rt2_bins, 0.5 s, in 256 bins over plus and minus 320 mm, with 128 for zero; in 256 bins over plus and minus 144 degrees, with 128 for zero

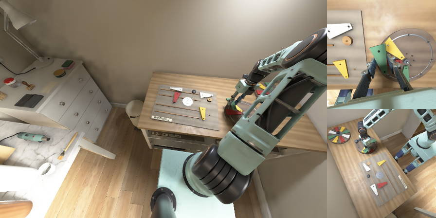R 520 -285 874, -6 2 -100, 21 -98 -3, 38. Base. Camera -11 145 1507, 53 8 -84, 14 -99 0

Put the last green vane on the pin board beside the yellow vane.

0 143 90 119 128 127 120 199 128 128 128
